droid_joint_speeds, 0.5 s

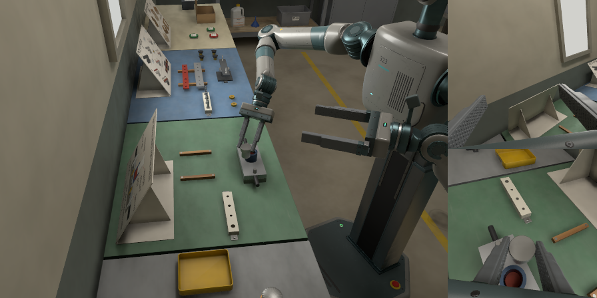R joints 53 70 -78 132 -138 42 34, 533 -237 982, 53 44 -73, 65 -76 1, 45. L joints 39 53 -11 134 -107 48 9, 585 185 1363, 66 -74 -7, -75 -66 -5, 128. Torso joints 824. Base. Camera 1071 744 1829, -33 -72 -61, -91 41 0

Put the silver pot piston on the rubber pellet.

[-0.05, 0.10, -0.01, 0.04, 0.00, -0.08, -0.06, 0.73, 0.00, 0.00, 0.00, 0.00, 0.00, 0.00, 0.00, 0.00, 0.000, 0.000, 0.000, 0.000]
